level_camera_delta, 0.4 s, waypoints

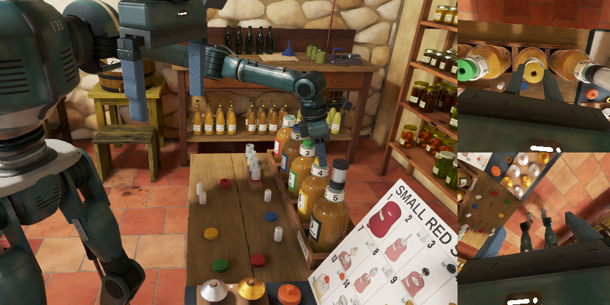R -74 146 447, 0 100 0, -51 0 -86, 110. L 265 434 837, 27 96 -2, -9 0 -100, 34. Base. Camera 655, 1 45 89, 100 -3 0

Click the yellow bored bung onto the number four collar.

R504501500500500500500 L500500499500501501513 B500500500
